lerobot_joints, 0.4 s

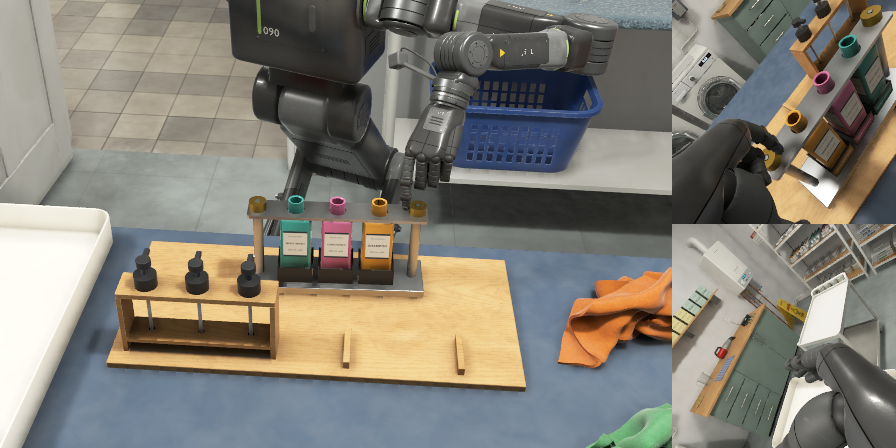R joints 118 49 -67 118 -128 93 -25, 498 -187 536, 83 53 -18, 50 -85 -17, 96, tips 15 -12 123, 21 106 124, 4 106 125, -13 107 122, -28 104 102. L joints 127 95 -114 129 74 -69 35, 380 377 170, 1 0 -100, -100 4 -1, 49, tips 15 -6 124, 17 -96 125, 6 -44 74, -10 -40 66, -22 -39 60. Torso joints 293. Base. Camera 1505 695 933, -75 -31 -59, -40 92 3
{"right_j1.pos": 118.0, "right_j2.pos": 49.4, "right_j3.pos": -67.1, "right_j4.pos": 117.7, "right_j5.pos": -127.7, "right_j6.pos": 93.3, "right_j7.pos": -24.9, "right_grip.pos": 100, "right_thumb_x.pos": 14.9, "right_thumb_y.pos": -12.0, "right_thumb_z.pos": 123.1, "right_index_x.pos": 21.1, "right_index_y.pos": 105.6, "right_index_z.pos": 124.2, "right_middle_x.pos": 3.9, "right_middle_y.pos": 106.3, "right_middle_z.pos": 125.3, "right_ring_x.pos": -12.6, "right_ring_y.pos": 106.7, "right_ring_z.pos": 121.6, "right_little_x.pos": -28.2, "right_little_y.pos": 104.4, "right_little_z.pos": 102.2, "left_j1.pos": 127.1, "left_j2.pos": 94.6, "left_j3.pos": -114.0, "left_j4.pos": 128.8, "left_j5.pos": 73.8, "left_j6.pos": -68.6, "left_j7.pos": 35.2, "left_grip.pos": 51, "left_thumb_x.pos": 15.0, "left_thumb_y.pos": -5.9, "left_thumb_z.pos": 124.1, "left_index_x.pos": 17.0, "left_index_y.pos": -96.0, "left_index_z.pos": 124.5, "left_middle_x.pos": 6.3, "left_middle_y.pos": -43.8, "left_middle_z.pos": 73.9, "left_ring_x.pos": -10.0, "left_ring_y.pos": -40.1, "left_ring_z.pos": 65.9, "left_little_x.pos": -21.6, "left_little_y.pos": -38.7, "left_little_z.pos": 59.7, "t1.pos": 293.2, "forward.pos": 0.0, "left.pos": 0.0, "turn_left.pos": 0.0}

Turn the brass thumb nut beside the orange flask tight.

{"right_j1.pos": 118.0, "right_j2.pos": 49.4, "right_j3.pos": -67.1, "right_j4.pos": 117.6, "right_j5.pos": -127.7, "right_j6.pos": 93.3, "right_j7.pos": -25.0, "right_grip.pos": 100, "right_thumb_x.pos": 14.9, "right_thumb_y.pos": -12.0, "right_thumb_z.pos": 123.1, "right_index_x.pos": 21.1, "right_index_y.pos": 105.6, "right_index_z.pos": 124.3, "right_middle_x.pos": 3.9, "right_middle_y.pos": 106.3, "right_middle_z.pos": 125.3, "right_ring_x.pos": -12.6, "right_ring_y.pos": 106.7, "right_ring_z.pos": 121.6, "right_little_x.pos": -28.2, "right_little_y.pos": 104.3, "right_little_z.pos": 102.2, "left_j1.pos": 132.6, "left_j2.pos": 98.1, "left_j3.pos": -117.8, "left_j4.pos": 127.6, "left_j5.pos": 75.0, "left_j6.pos": -70.2, "left_j7.pos": 30.4, "left_grip.pos": 43, "left_thumb_x.pos": 15.1, "left_thumb_y.pos": -5.9, "left_thumb_z.pos": 124.5, "left_index_x.pos": 15.0, "left_index_y.pos": -82.0, "left_index_z.pos": 125.4, "left_middle_x.pos": 6.3, "left_middle_y.pos": -43.8, "left_middle_z.pos": 74.0, "left_ring_x.pos": -10.1, "left_ring_y.pos": -40.0, "left_ring_z.pos": 65.8, "left_little_x.pos": -21.4, "left_little_y.pos": -38.6, "left_little_z.pos": 59.7, "t1.pos": 293.0, "forward.pos": 0.0, "left.pos": 0.1, "turn_left.pos": 0.0}
